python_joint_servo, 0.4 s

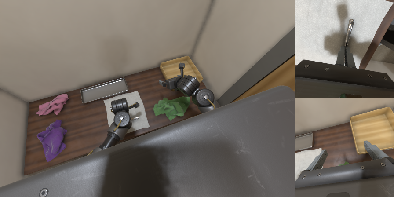R joints -8 19 -5 119 -16 -63 33, 493 -300 188, 72 0 -70, -1 -100 0, 110. L joints 10 -8 -45 79 41 -92 91, 396 19 33, 0 1 -100, -100 5 0, 4. Torso joints 944. Base. Camera 110 -22 820, 43 -16 -89, -34 -94 0
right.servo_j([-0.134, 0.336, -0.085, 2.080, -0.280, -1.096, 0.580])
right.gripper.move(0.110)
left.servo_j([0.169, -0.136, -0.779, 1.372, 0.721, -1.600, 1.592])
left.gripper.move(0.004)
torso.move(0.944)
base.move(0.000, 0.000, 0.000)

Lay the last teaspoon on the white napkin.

right.servo_j([-0.132, 0.336, -0.084, 2.079, -0.283, -1.096, 0.582])
left.servo_j([0.149, -0.137, -0.729, 1.368, 0.590, -1.574, 1.666])
left.gripper.move(0.000)
